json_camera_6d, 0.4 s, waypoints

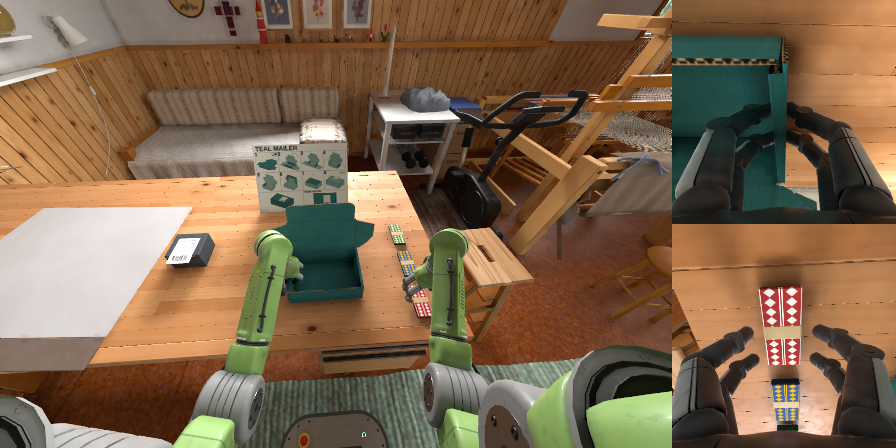R 278 228 732, 0 70 72, -100 3 -3, 65, tips 18 -41 146, 18 40 147, -18 40 146, -18 -39 147. L -159 182 777, -1 48 88, -100 4 -4, 4, tips 19 6 145, 18 -13 143, -18 -12 143, -18 7 145. Base. Head -4 45. Camera 1572, 0 -71 -71
{"right": {"position": [0.278, 0.228, 0.732], "rotation": [0.049, 0.717, -0.696, -0.999, 0.035, -0.035], "gripper": 0.065, "thumb": [0.018, -0.041, 0.146], "index": [0.018, 0.040, 0.147], "middle": [-0.018, 0.040, 0.146], "ring": [-0.018, -0.039, 0.147]}, "left": {"position": [-0.159, 0.182, 0.777], "rotation": [0.054, 0.875, -0.480, -0.998, 0.041, -0.038], "gripper": 0.004, "thumb": [0.019, 0.006, 0.145], "index": [0.018, -0.013, 0.143], "middle": [-0.018, -0.012, 0.143], "ring": [-0.018, 0.007, 0.145]}, "base": [0.000, 0.000, 0.000], "head": [-0.069, 0.785]}

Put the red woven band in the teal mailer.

{"right": {"position": [0.278, 0.244, 0.746], "rotation": [0.049, 0.724, -0.688, -0.999, 0.042, -0.027], "gripper": 0.068, "thumb": [0.018, -0.042, 0.146], "index": [0.018, 0.043, 0.147], "middle": [-0.018, 0.043, 0.146], "ring": [-0.018, -0.043, 0.146]}, "left": {"position": [-0.189, 0.164, 0.796], "rotation": [0.054, 0.873, -0.485, -0.998, 0.039, -0.042], "gripper": 0.000, "thumb": [0.019, -0.013, 0.134], "index": [0.018, 0.015, 0.126], "middle": [-0.018, 0.019, 0.123], "ring": [-0.018, -0.021, 0.128]}, "base": [0.000, 0.000, 0.000], "head": [-0.068, 0.784]}
